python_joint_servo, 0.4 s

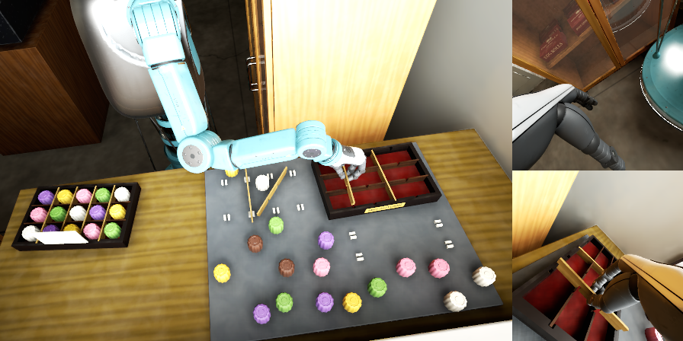R joints 3 38 32 94 45 -71 -15, 426 -564 894, 5 -1 -100, 99 -15 5, 0, tips 15 39 124, 21 55 125, 4 54 126. L joints -25 22 -16 54 40 -3 -12, 40 350 493, -34 0 -94, -94 0 34, 96, tips 15 12 123, 21 -106 124, 4 -106 125. Torso joints 340. Base. Camera 78 -991 1642, 13 57 -81, 95 -31 -6
right.servo_j([0.052, 0.663, 0.561, 1.642, 0.794, -1.240, -0.263])
right.gripper.move(0.000)
right.move_thumb(0.015, 0.039, 0.124)
right.move_index(0.021, 0.055, 0.125)
right.move_middle(0.004, 0.054, 0.126)
left.servo_j([-0.432, 0.388, -0.284, 0.937, 0.695, -0.056, -0.217])
left.gripper.move(0.096)
left.move_thumb(0.015, 0.012, 0.123)
left.move_index(0.021, -0.106, 0.124)
left.move_middle(0.004, -0.106, 0.125)
torso.move(0.340)
base.move(0.000, 0.000, 0.000)

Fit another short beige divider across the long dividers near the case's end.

right.servo_j([0.020, 0.654, 0.547, 1.637, 0.799, -1.178, -0.349])
right.move_thumb(0.015, 0.045, 0.122)
right.move_index(0.021, 0.052, 0.124)
right.move_middle(0.004, 0.051, 0.125)
